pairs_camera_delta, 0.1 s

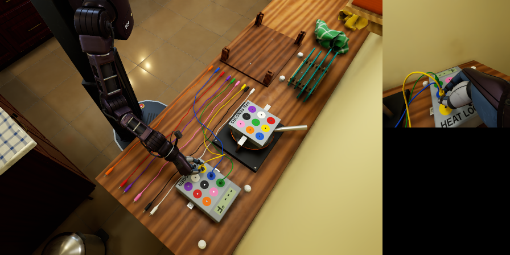R 39 149 863, 77 12 62, 23 86 -46, 1, tips 13 30 105, 13 51 106, 6 37 55, -8 34 49, -18 34 45. Base. Camera 942, -2 -46 -89

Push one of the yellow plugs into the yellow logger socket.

position x=+0 y=+1 z=+4 rotation rx=+0.0 ry=+2.0 rz=-1.0 grip=-1 thumb thumb_x=+1 thumb_y=+9 thumb_z=-3 index index_x=+1 index_y=-8 index_z=-3 middle middle_x=+0 middle_y=+0 middle_z=+0 ring ring_x=+0 ring_y=+0 ring_z=+0 little little_x=+0 little_y=+0 little_z=+0 | base forward=+0 left=+0 turn_left=+0.0
